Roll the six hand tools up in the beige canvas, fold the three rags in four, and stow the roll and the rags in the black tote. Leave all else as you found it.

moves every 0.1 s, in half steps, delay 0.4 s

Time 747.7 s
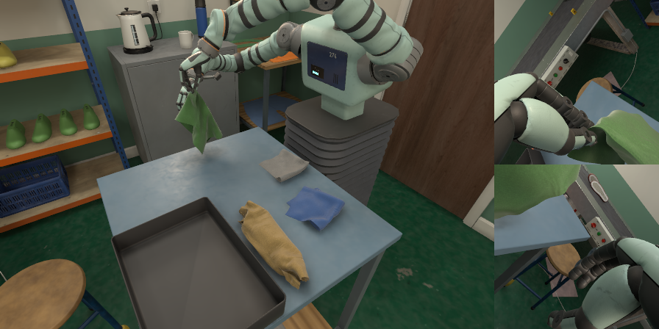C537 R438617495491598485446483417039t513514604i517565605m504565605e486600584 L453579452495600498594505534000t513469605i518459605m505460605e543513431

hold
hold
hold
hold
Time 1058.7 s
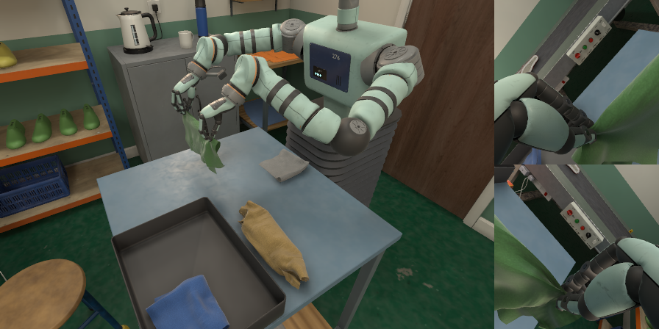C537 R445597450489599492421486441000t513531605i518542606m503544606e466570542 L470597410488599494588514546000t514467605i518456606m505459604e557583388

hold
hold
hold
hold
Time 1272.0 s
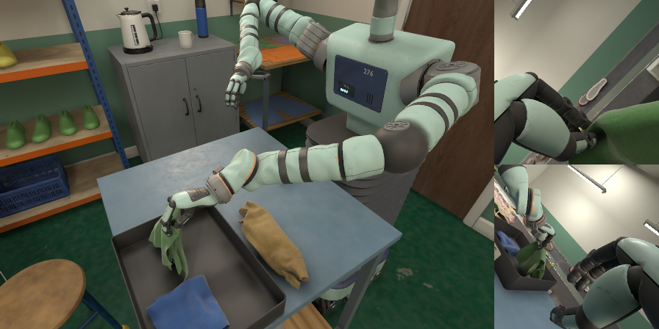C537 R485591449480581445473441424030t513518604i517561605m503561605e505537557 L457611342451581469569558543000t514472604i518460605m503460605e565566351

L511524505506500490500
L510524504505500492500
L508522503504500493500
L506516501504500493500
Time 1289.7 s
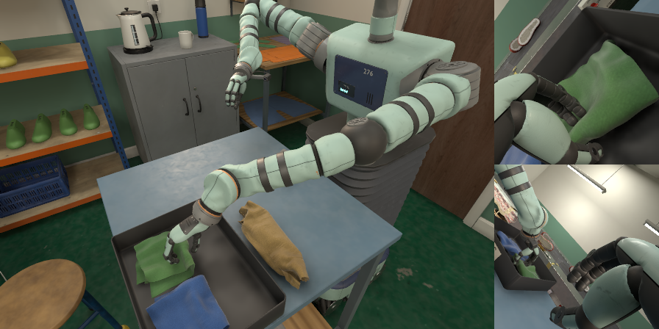C537 R485592449480581445473441424030t513518604i517561605m503561605e505537557 L459636345492600495585509553030t513482604i518439605m503439605e554572364

Lt500496500i500505500m500505500
Li500505500m500505500
Lt500496500i500506500m500505500
Lt500496500i500506500m500505500
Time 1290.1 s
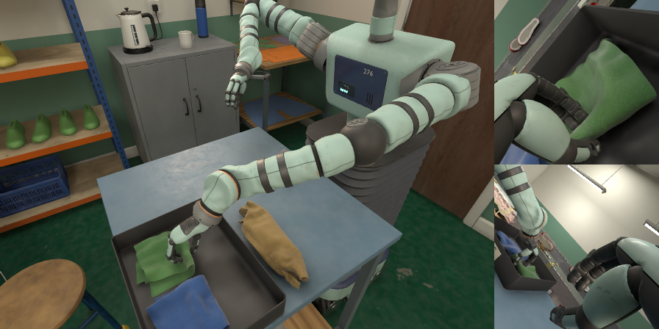C537 R485592449480581445473441424030t513518604i517561605m503561605e505537557 L459637345492600495585509553017t513477604i518447605m503447605e554572364

Li500506500m500505500
Lt500496500i500507499m500506500
Lt500495500i500507498m500506499
Lt500494500m500506499
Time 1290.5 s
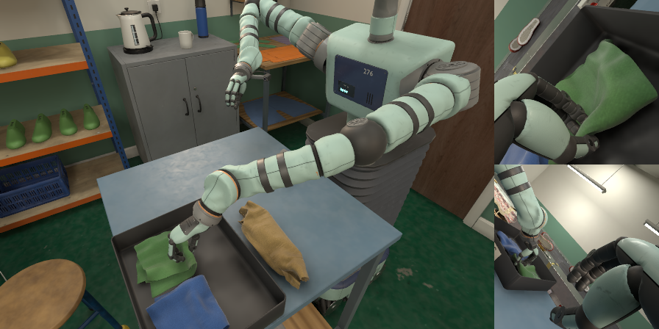C537 R485592449480581445473441424030t513518604i517561605m503561605e505537557 L459637345492600495585509553009t513474604i518452606m503452605e554572364

Lt500494499m500503499
Lt501485495i499509496m501506497
Lt502477491i498514493m501509495
Lt503474490i497515493m501510495
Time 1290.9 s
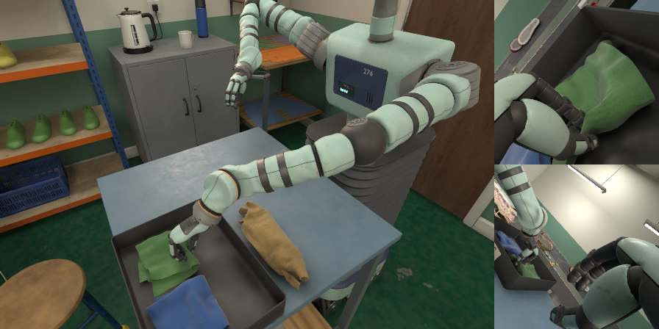C537 R485591449480581445473441424030t513518604i517561605m503561605e505537557 L459637345492600495585509553002t513473605i518458605m503457606e554572364

hold
Lt503475490
hold
hold
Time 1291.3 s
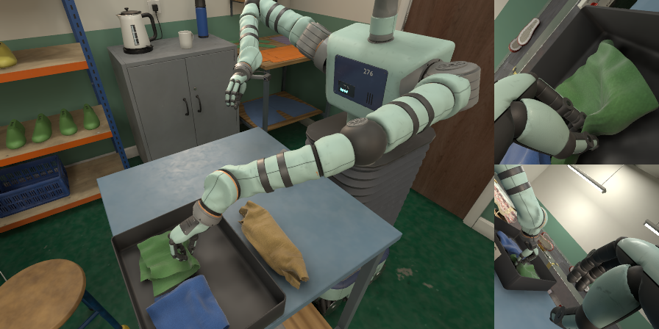C537 R485592449480581445473441424030t513518604i517561605m503561605e505537557 L459637345492600495585509553000t512472605i518460605m503459606e554572364

L503490499499500502500
L501484498498500503500e498488503
L501478498496500507500e499484497
L499474497496500507500
L499474497496500507500
L499476497496500507500
L499476497496500507500
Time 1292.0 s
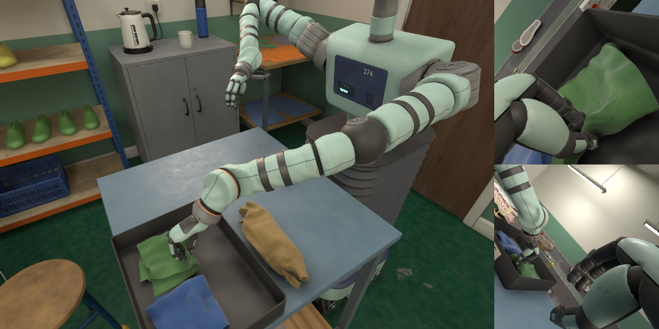C537 R485592449480581445473441424030t513518604i517561605m503561605e505537557 L459635345491599494585510552000t512472605i518460605m503459607e554570364

L499476497496500507500
L501478498496500507500
L501482498499500506500
L503488499500500504500
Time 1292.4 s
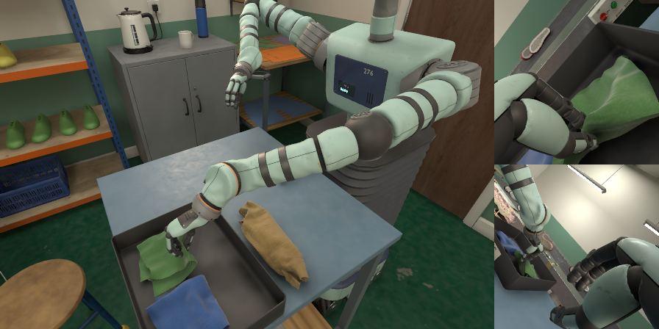C537 R485592449480581445473441424030t513518604i517561605m503561605e505536557 L458630344486598491584517552000t512472605i518460605m503459607e555566362

hold
hold
hold
hold
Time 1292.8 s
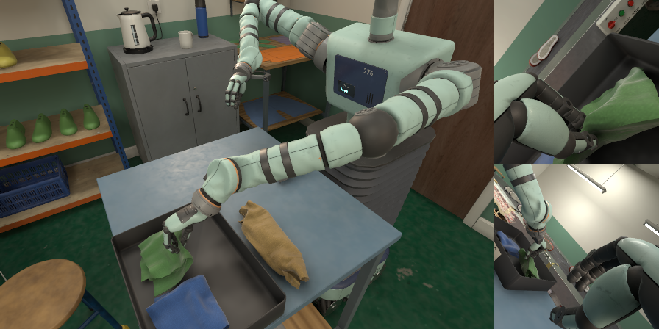C537 R485591449480581445473441424030t513518604i517561605m503561605e505536557 L457626343481598488583522551000t512472605i518460605m503459607e555565361

L499488497498500503500
L496480495496500507500
L494474494495500508500
L493470493494500510500
L491468492493500512500
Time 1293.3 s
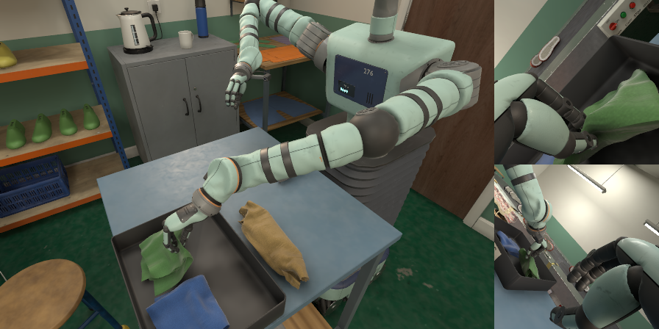C537 R485592449480581445473441424030t513518604i517561605m503561605e505536557 L457626343481597488583523552000t512472605i518460605m503459607e556565361

L491468492493500512500
L491472492493500512500
L491474492493500512500
L491474492493500512500
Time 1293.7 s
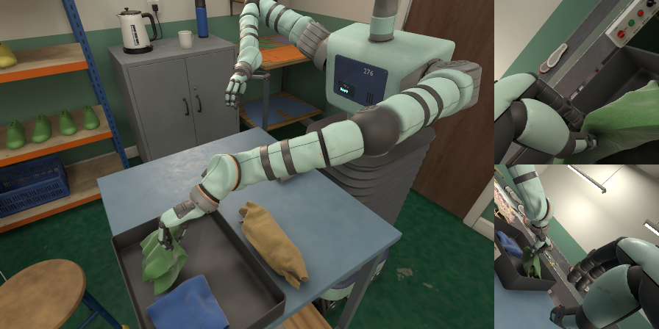C537 R485591449480581445473441424030t513518604i517561605m503561605e505536557 L454621342475596484581529551000t512472605i518460605m503458607e556563360

L489476491493500512500e491498511
L489476491494500510500e490500513
L489476491494500510500
L493478493494500510500
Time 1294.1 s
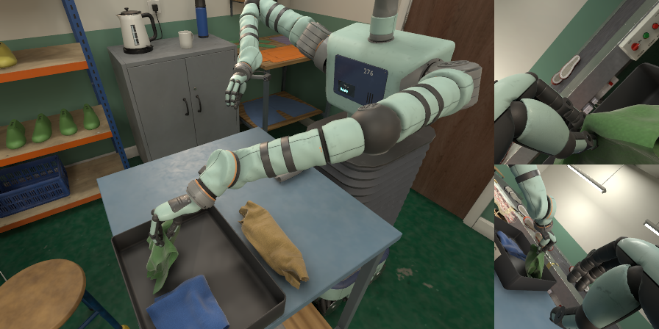C537 R485592449480581445473441424030t513518604i517561605m503561605e505536557 L451615340467592479578539549000t512472605i518460605m503458607e556562360

L497482493495500508500
L500488496
hold
hold
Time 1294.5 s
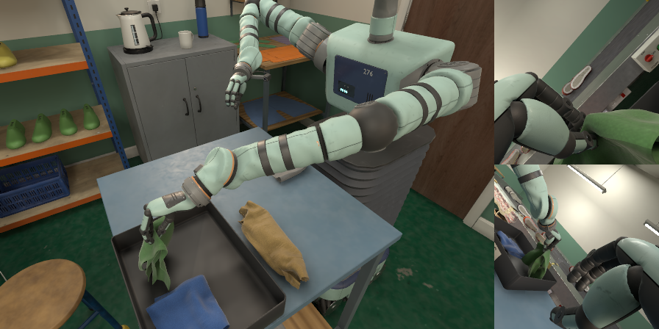C537 R485591449480581445473441424030t513518604i517561605m503561605e505537557 L447611337460588475575548546000t512472605i518460605m503458607e554562362

hold
hold
hold
hold
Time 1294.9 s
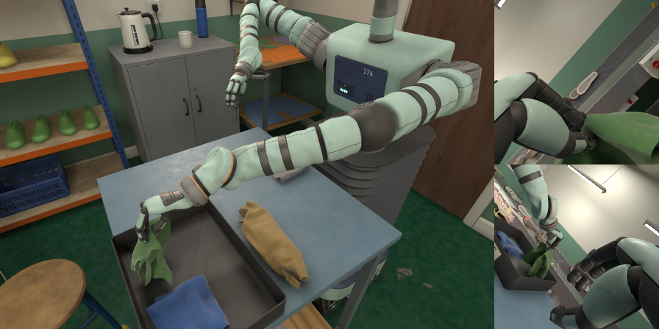C537 R485591449480581445473441424030t513518604i517561605m503561605e505537557 L446609337457586473573551545000t512472605i518460605m503458607e554562362

hold
hold
hold
hold
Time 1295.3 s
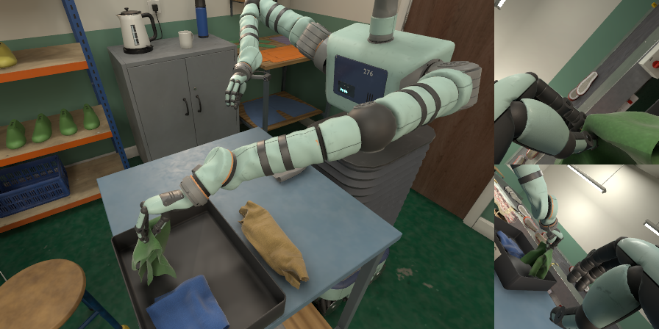C537 R485592449480581445473441424030t513518604i517561605m503561605e505537557 L446609337457586473573551545000t512472605i518460605m503458607e554562362

hold
hold
hold
hold
